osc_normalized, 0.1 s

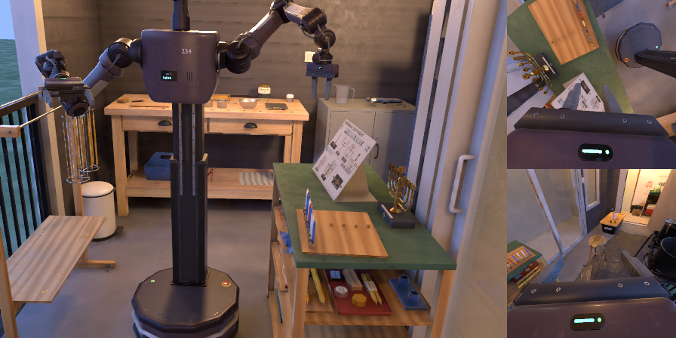R 494 -266 455, 77 54 -34, 58 -81 3, 110. L 185 545 452, 2 1 -100, -49 -87 -2, 40. Base. Camera 1841 309 725, -95 0 -33, -2 100 4

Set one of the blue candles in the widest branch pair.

[-0.004, 0.000, 0.002, 0.000, 0.000, 0.000, -1.00, 0.012, 0.007, -0.012, 0.010, -0.007, -0.007, 0.28, 0.000, 0.000, 0.000]
